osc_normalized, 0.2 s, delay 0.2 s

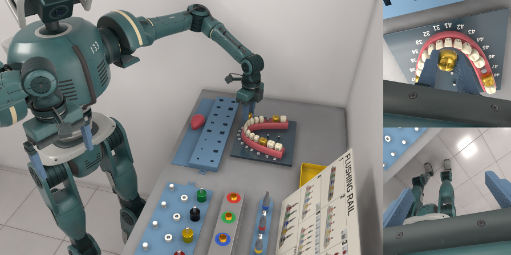R 358 -213 371, 0 0 -100, 0 -100 0, 110. L 378 492 106, 0 0 -100, -2 100 0, 26. Base. Camera 982 -467 923, -54 58 -62, 74 67 -3

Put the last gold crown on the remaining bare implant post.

[0.000, 0.000, 0.000, 0.000, 0.000, 0.000, -1.00, 0.074, 0.203, -0.049, 0.004, -0.008, 0.383, 0.99, 0.000, 0.000, 0.000]
